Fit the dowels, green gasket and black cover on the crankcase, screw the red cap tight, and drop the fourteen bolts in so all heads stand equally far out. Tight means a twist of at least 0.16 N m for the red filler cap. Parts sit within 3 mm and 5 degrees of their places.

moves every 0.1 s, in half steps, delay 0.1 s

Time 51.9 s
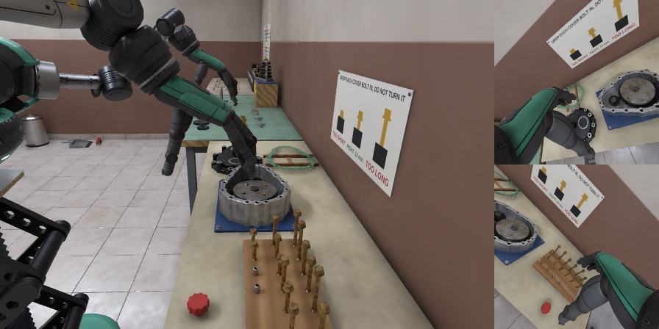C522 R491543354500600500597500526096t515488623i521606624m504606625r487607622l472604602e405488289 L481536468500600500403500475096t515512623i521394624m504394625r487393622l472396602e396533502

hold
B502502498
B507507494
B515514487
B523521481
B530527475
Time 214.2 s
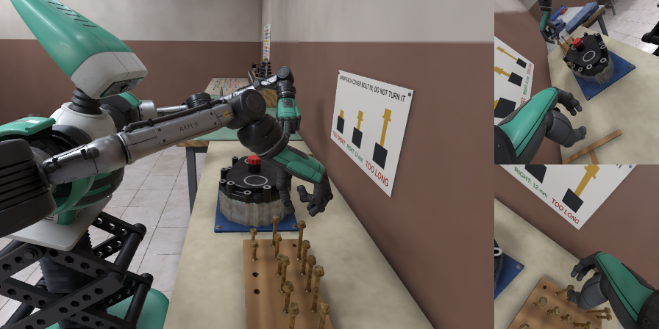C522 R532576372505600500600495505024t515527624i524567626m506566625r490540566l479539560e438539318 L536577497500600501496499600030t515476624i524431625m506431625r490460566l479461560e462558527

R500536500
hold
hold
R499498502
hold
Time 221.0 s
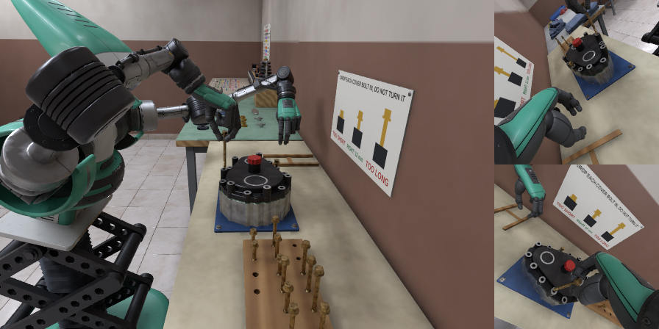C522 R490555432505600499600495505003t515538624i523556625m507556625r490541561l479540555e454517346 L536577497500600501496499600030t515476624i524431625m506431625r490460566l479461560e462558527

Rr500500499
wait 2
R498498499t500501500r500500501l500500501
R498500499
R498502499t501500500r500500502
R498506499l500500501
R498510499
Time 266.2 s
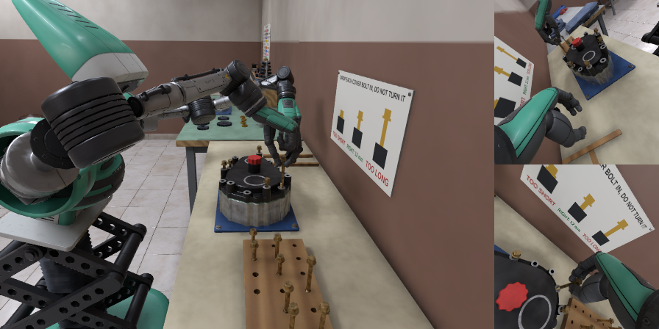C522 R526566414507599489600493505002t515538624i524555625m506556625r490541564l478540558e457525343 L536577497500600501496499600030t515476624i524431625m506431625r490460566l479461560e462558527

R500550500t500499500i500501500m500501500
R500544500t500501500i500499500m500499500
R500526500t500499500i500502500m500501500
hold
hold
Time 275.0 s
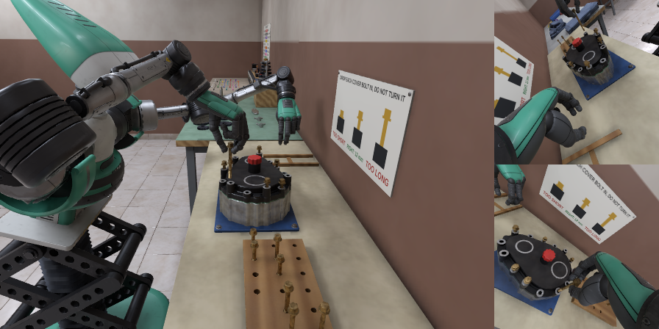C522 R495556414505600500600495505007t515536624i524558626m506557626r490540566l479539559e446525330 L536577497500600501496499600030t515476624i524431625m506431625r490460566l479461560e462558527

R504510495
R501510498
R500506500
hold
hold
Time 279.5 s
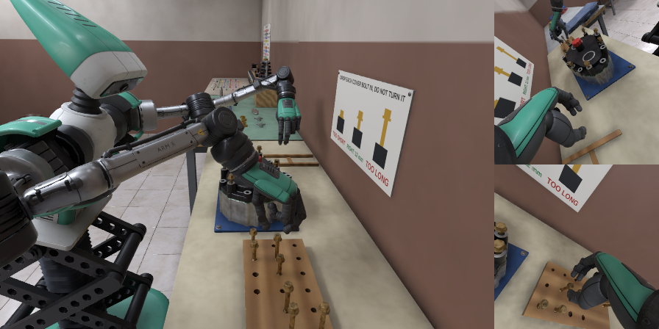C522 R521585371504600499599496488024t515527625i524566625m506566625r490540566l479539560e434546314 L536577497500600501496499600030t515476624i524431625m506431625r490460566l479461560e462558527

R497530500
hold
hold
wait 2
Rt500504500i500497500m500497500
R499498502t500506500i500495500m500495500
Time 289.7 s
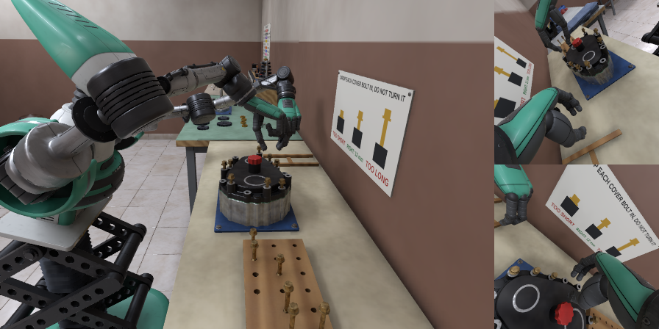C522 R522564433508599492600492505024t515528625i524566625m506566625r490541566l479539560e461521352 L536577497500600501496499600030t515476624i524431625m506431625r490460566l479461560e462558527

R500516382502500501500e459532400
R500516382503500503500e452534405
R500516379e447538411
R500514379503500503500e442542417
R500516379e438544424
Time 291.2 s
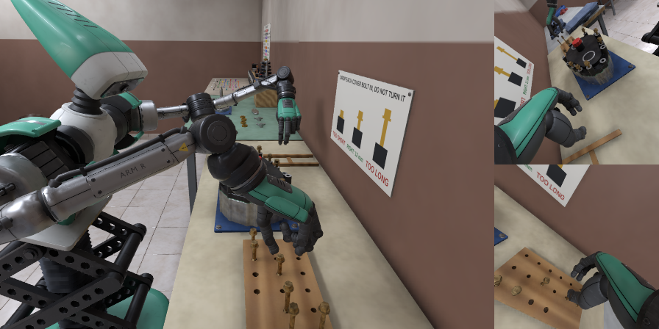C522 R522577344505600500600495505024t515528625i524566625m506566625r490541566l479539560e420553308 L536577497500600501496499600030t515476624i524431625m506431625r490460566l479461560e462558527

R500570479
R500558494
R499534502
hold
hold
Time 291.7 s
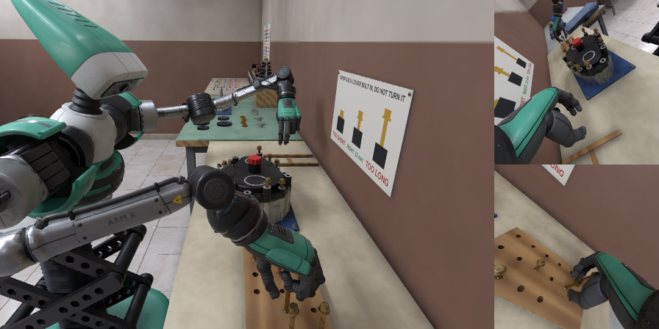C522 R522590340505600500600495505024t515528625i524566625m506566625r490541566l479539560e417556307 L536577497500600501496499600030t515476624i524431625m506431625r490460566l479461560e462558527

hold
hold
R503498500t500506500i500495500m500495500
hold
R503500500502500501500i500494500m500495500
R500500500t500504500i500494500m500495500
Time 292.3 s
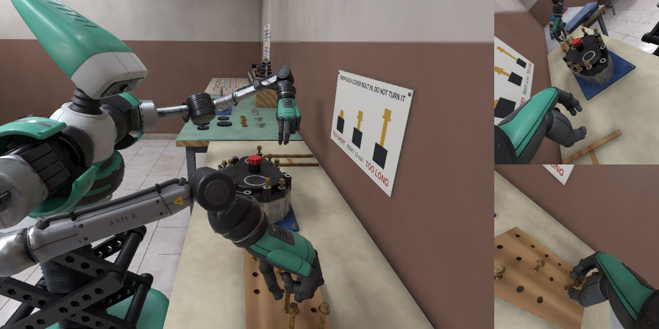C522 R523590340505600500600495505013t515533625i524562626m506562625r490541566l479539560e418556307 L536577497500600501496499600030t515476624i524431625m506431625r490460566l479461560e462558527

Ri500499500m500499500
Rt501507498i499497499m500497499r500500498l500500499
Rt500501500m500499500r499500500l500499500
Rt501504498i499496499m500497499r500500499l500500499
Rt501507498i500495499m500496499r500500497l500500498
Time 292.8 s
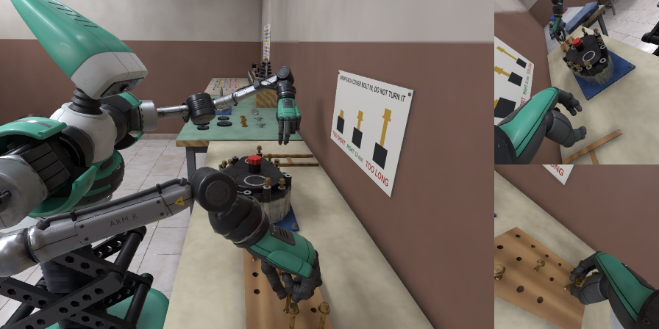C522 R523590340505600500600495505004t515538624i523557625m506558625r490540566l479539559e418556308 L536577497500600501496499600030t515476624i524431625m506431625r490460566l479461560e462558527

Rt500499500i500501500m499500500r500500501l500500501
R500484500t500502500i500501500m500499500r499500500l500500501
R500458500t500506498i499499499m500497499r500501498l500501498
R500430500t501509497i500497499r500500497l501500497
R499410502i500496499m500496498r500500497l501501497
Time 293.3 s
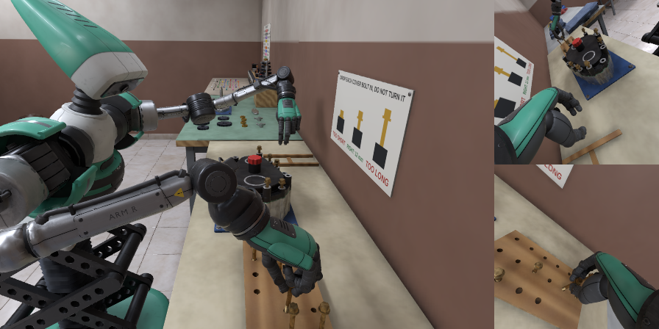C522 R523583340505600500600495505000t516541623i523556624m506557625r490541563l479540557e419554308 L536577497500600501496499600030t515476624i524431625m506431625r490460566l479461560e462558527

R497402510t500506498r500500497l501501498e520468507 Le500500500
R493400530m499495498l500500498e522460511
R487418559i499498499m499496498r500500497l500500498
R479450590t500504499i499499500l500500498
R476476608m500498499r500501497l500501498
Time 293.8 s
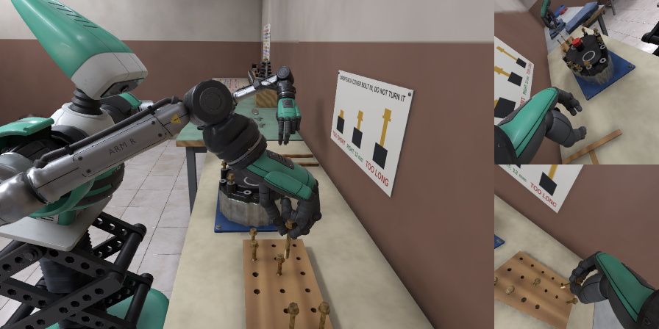C522 R520563350505600500600495505000t516542623i523555624m506556624r490541559l479540554e424546310 L536577497500600501496499600030t515476624i524431625m506431625r490460566l479461560e462558527

R475486613t500503499l500501498
R475490613t499502500i500499500m500499500
R474488614t499500500r500501499
R474488614t499500500i501500500m500499500r500501501l500500501e541452532
R474488614r500500502l501499502
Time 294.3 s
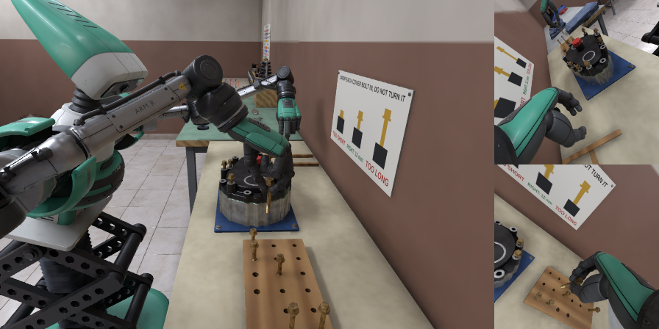C522 R514560379504600500600496505000t515541623i523555625m506556625r490542557l478541552e434538316 L536577497500600501496499600030t515476624i524431625m506431625r490460566l479461560e462558527

R474488614t499500500r500499503l501499503
R474490614t500499500i500501500m501500500r500499503
R477488614r500499503l500499502e547448558
R477488614l500499502e545446567
R475488613r500500502e543448573
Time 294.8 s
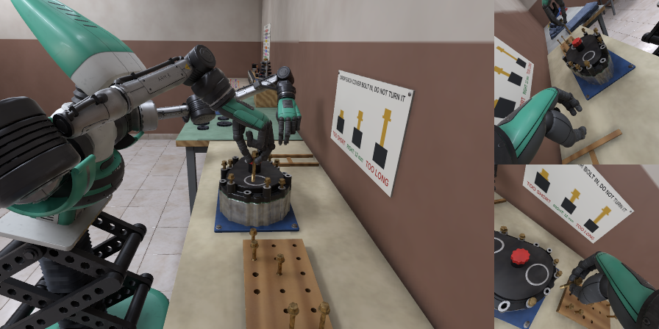C522 R508557407504600500600496505002t515539624i524556625m507556625r490541562l479539556e445525329 L536577497500600501496499600030t515476624i524431625m506431625r490460566l479461560e462558527

R473488613t500499500l500500502e542454577
R473488613e540456583
R474488614r500500501e536458591
R475488613501500498500t500501500i499499500e529462595
R475488613t501504499i499498499m499498499r499500499l501500499e524468599
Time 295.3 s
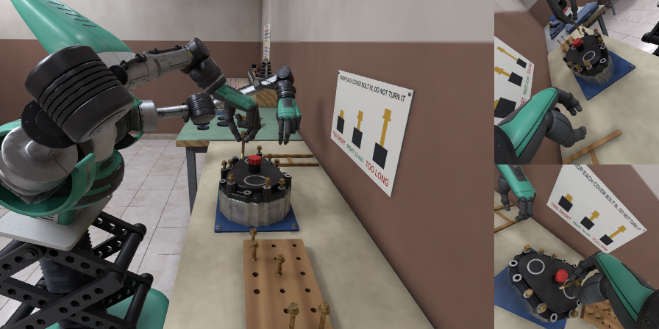C522 R501555436504600500600496505003t515538624i524556625m507556625r491541563l478539558e455514351 L536577497500600501496499600030t515476624i524431625m506431625r490460566l479461560e462558527

R475494610t501505499r499500497l501501498e520476598
R477498604e515480594
R481516578t500502500i500499500m500499500r500501498l500501498
R489532541l500500499
R497536510i500499500
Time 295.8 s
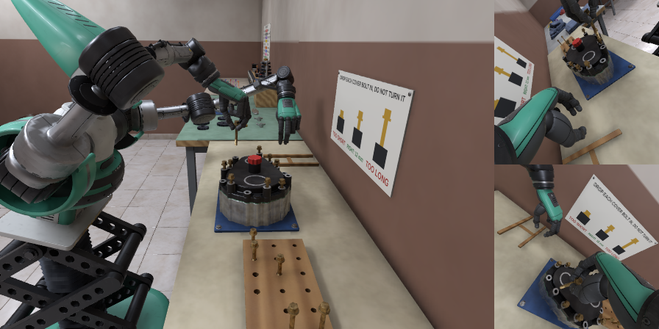C522 R496557458505600499600496505001t515540624i524556625m506556625r490541560l479541555e459511371 L536577498500600501496499600030t515476624i524431625m506431625r490460566l479461560e462558527

R500520497t500501500m501500500r500500501
Rl501500501
R498498499t499500500r500499502
Rl500499502
hold
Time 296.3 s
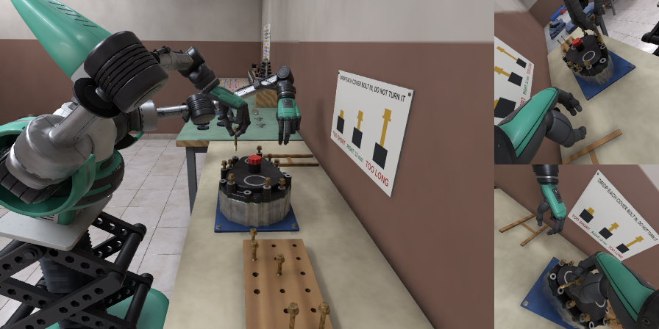C522 R496560457505600500600495505002t515539624i524556625m507556625r490541562l479540556e459511370 L536577498500600501496499600030t515476624i524431625m506431625r490460566l479461560e462558527

Rt500501500r500500501
Ri500500501r500500501
Rl501500501
Rr500500501
R498502499496500499500i500499499m499500500
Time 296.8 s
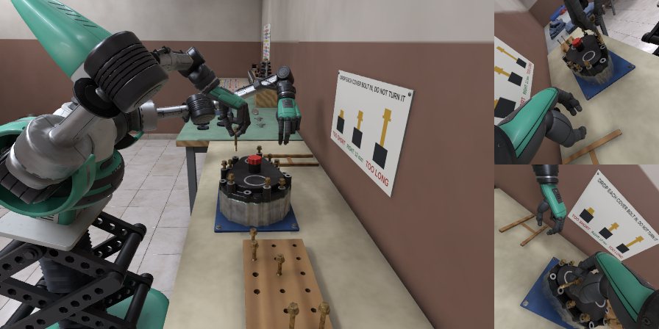C522 R496560457505600500600495505002t515539624i524557626m507556625r490541563l479539558e459511370 L536577498500600501496499600030t515476624i524431625m506431625r490460566l479461560e462558527

R498504499491500498500
R497504500490500497500
R497504500490500497500
R497504500490500497500
R497506500490500497500
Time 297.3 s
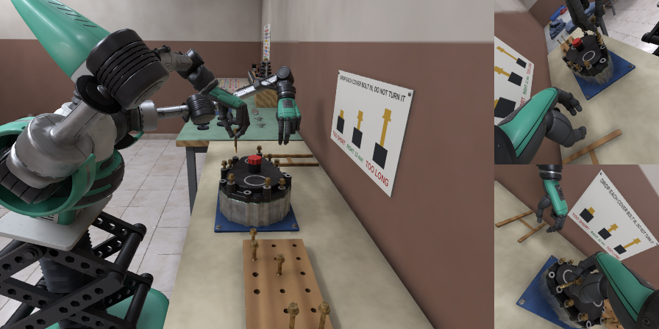C522 R496561457507599492600494505002t515539624i524556625m506556625r490541564l479539558e459510373 L536577498500600501496499600030t515476624i524431625m506431625r490460566l479461560e462558527

R497504500
hold
hold
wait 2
R500502500
R500504497
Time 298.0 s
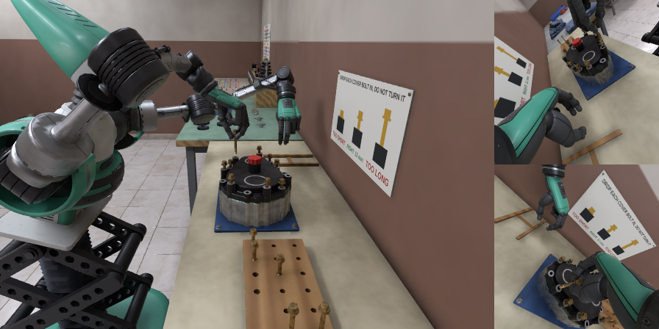C522 R495562457508599489600493506002t515539624i524556625m506556625r490541564l479539558e459510375 L536577498500600501496499600030t515476624i524431625m506431625r490460566l479461560e462558527

R500504497
hold
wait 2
Rt501501500
hold
hold
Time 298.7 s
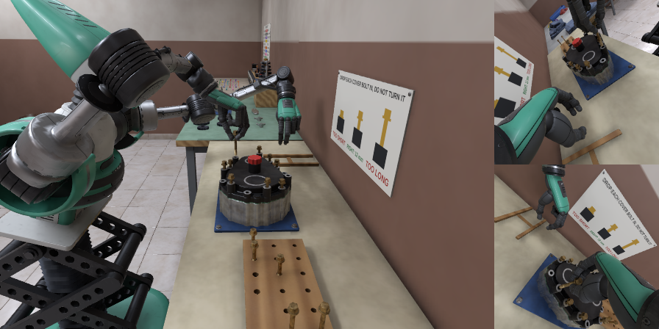C522 R495562457508599489600493506002t515539624i524556625m506556625r490541564l479539558e459510374 L536577497500600501496499600030t515476624i524431625m506431625r490460566l479461560e462558527

R499500502
hold
R499502502
R499506502
R498512499
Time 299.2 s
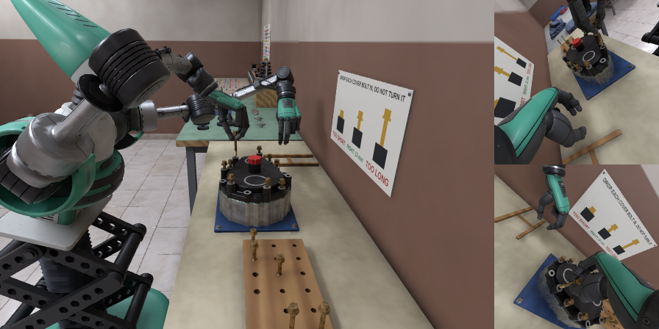C522 R495563457508599490600493506002t515539625i524556625m506556625r490541564l479539558e459511375 L536577498500600501496499600030t515476624i524431625m506431625r490460566l479461560e462558527

R498518499
R500532500m500499500e502502504
R499544502
R500546500
R500538500t500498499i500501500m500501500
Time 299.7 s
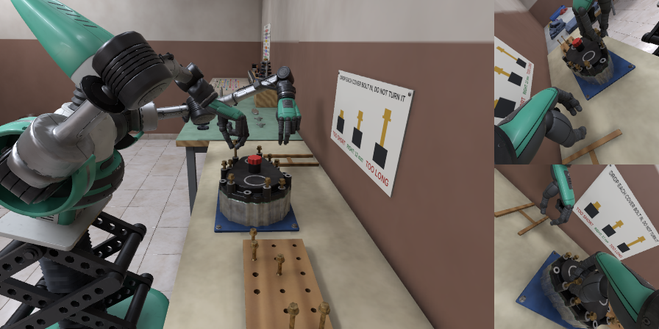C522 R495572457508599490600493506001t515540624i524556625m506556625r490541564l479539558e460512375 L536577498500600501496499600030t515476624i524431625m506431625r490460566l479461560e462558527

R498524499
Rt500498500
hold
Rt500502500i499498500m500499500
R500498500t500504499m500498499r500500498l500500498
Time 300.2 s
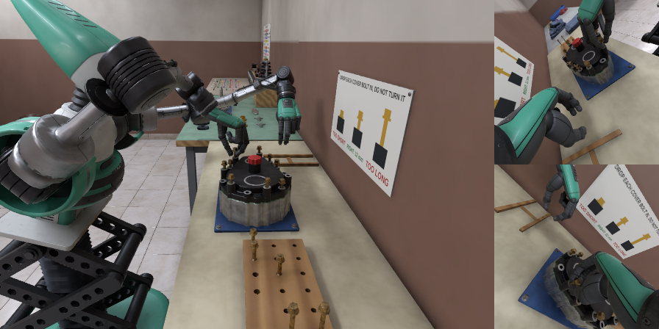C522 R495575457508599489600493506004t515538624i524557625m506557625r490541564l479539558e461513376 L536577498500600501496499600030t515476624i524431625m506431625r490460566l479461560e462558527

Rt500502499i500499500m500499499r500500499l500500499
Rt500496500i500504500m500504500r500500501l500500501
Rt500490500i500509500m500509500
Rt500489501i500509500m500509501r500500502l500500502
Ri500506500r500500502l500500502
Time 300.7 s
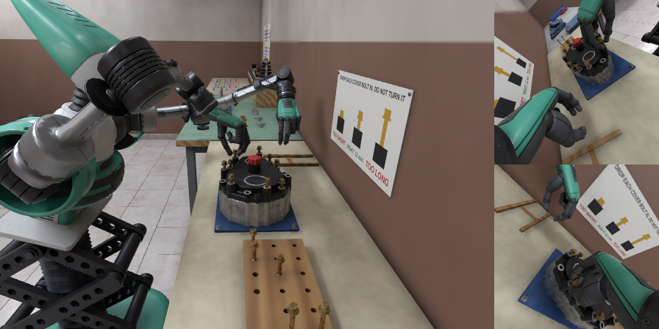C522 R495575457508599490600493506017t515531624i523563625m506564625r490540564l479539558e461513376 L536577498500600501496499600030t515476624i524431625m506431625r490460566l479461560e462558527

Rl500500501
hold
hold
hold
hold
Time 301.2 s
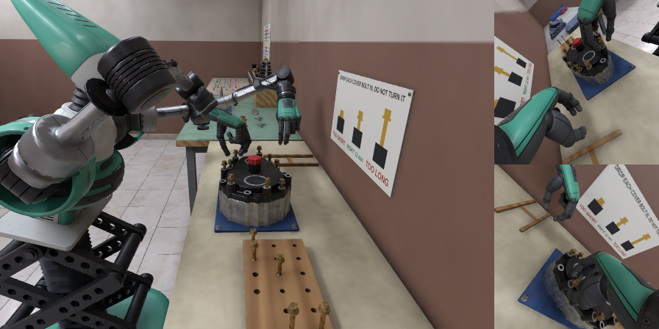C522 R495575457508599490600493506023t515528625i523566625m506566626r490540566l479539560e461513376 L536577497500600501496499600030t515476624i524431625m506431625r490460566l479461560e462558527

R500484500
R500454500
R503434484500504500500
R506434458500506500500e480482462
R515456426501512498500e479488438
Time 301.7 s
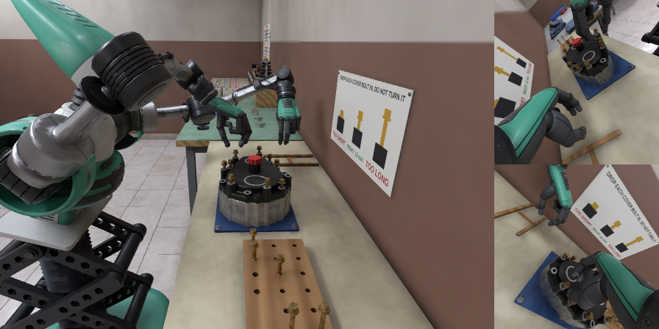C522 R496564454508599489600493504023t515528625i523566625m506566626r490540566l479539560e459511372 L536577498500600501496499600030t515476624i524431625m506431625r490460566l479461560e462558527

R521484400503516500500e482502419
R524506384503518500500e484514408
R524516382502518501500e481522405
R523516383502518501500e476524411
R524516384503518500500e471528413
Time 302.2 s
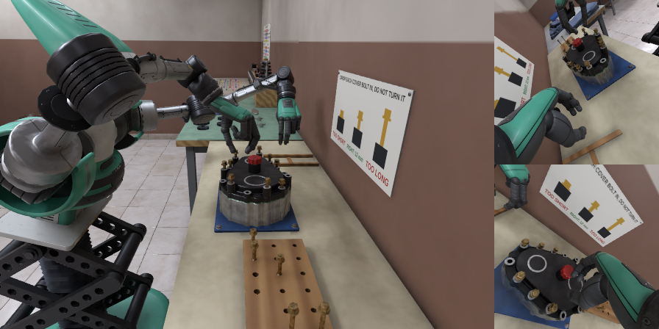C522 R502564426506599491599493489023t515528625i523566625m506566626r490540566l479539560e454514350 L536577497500600501496499600030t515476624i524431625m506431625r490460566l479461560e462558527

R524512384503518500500e469534416
R523514383503518500500e475552418
R523516383502520501500e475560424
R526516383502520501500e464552428
R526514383500518500500e458544438
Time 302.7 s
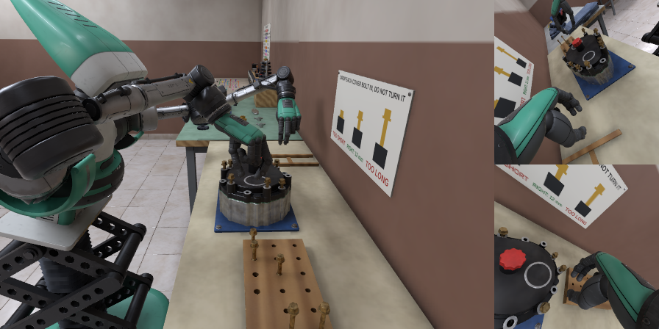C522 R509568397505600493596494473023t515528625i523566625m506566626r490540566l479539560e446526329 L536577497500600501496499600030t515476624i524431625m506431625r490460566l479461560e462558527

R523512383501518498500e453544442
R523514383501518498500e455546448
R524516384503518500500e458546457
R526514383503520500500e459542462
R523514383503520500500e459538468
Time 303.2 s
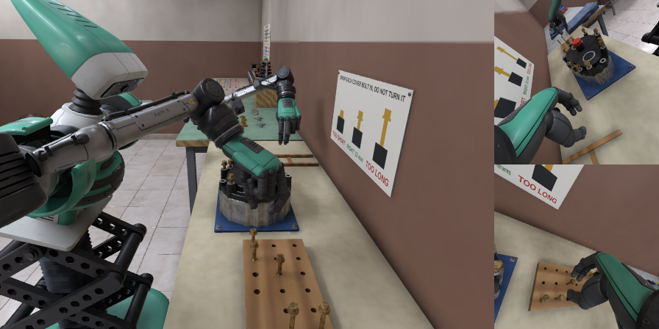C522 R515572368504600495590494458023t515528625i523566625m506566626r490540566l479539560e435537316 L536577497500600501496499600030t515476624i524431625m506431625r490460566l479461560e462558527

R523514383501518498500
R524514384501518498500
R524516384503518500500
R524514384502518501500
R520528402500516500500
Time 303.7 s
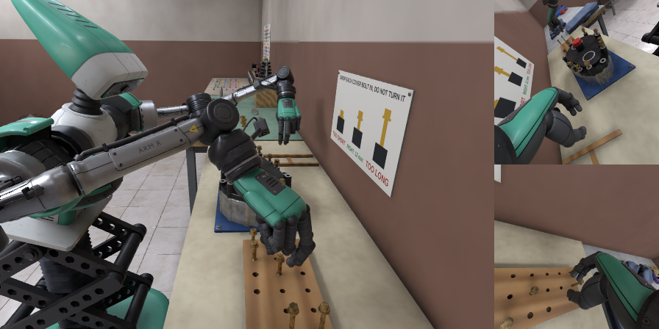C522 R522576339503600497583496444023t515528625i523566625m506566626r490540566l479539560e427546311 L536577497500600501496499600030t515476624i524431625m506431625r490460566l479461560e462558527

R513554435500512500500
R506570468
R502566488e487512497
R498544499
R499518502500500497500
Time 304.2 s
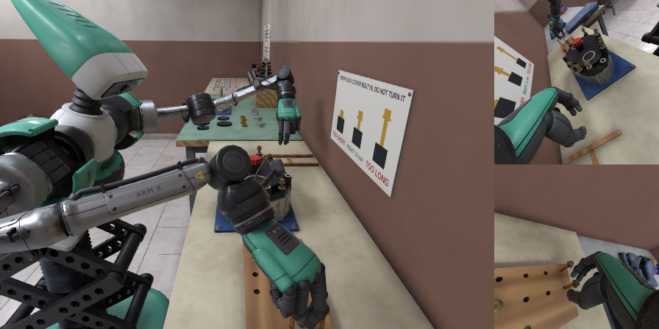C522 R524589330503600497580496440023t515528625i523566625m506566626r490540566l479539560e424550310 L536577497500600501496499600030t515476624i524431625m506431625r490460566l479461560e462558527

R499506502
hold
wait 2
Rt500504500i500498500m500497500
Rt500506500i500496500m500494500
Rt500506500i500496500
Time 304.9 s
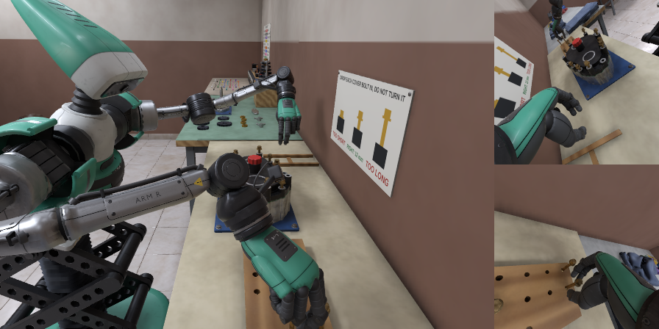C522 R523590330504600497580495440020t515529625i523565625m506564626r490540566l479539560e424550309 L536577497500600501496499600030t515476624i524431625m506431625r490460566l479461560e462558527

Rt500505500i500495500m500494500
Rt500504500i500495500
Rt500501499i500499500m500499499
Rt500506498i500498499m500497498r500500499l500500499
Rt499500500i500498500m501500500r500499500l500499500
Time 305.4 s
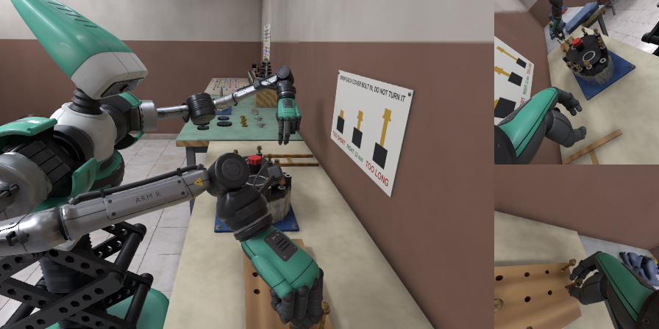C522 R524590330504600497580495440008t516536624i523559625m506558625r490540566l479539560e424550309 L536577497500600501496499600030t515476624i524431625m506431625r490460566l479461560e462558527

Rl500500501
Ri500501500r500500501
Ri500499500
hold
Ri500499500l500500499
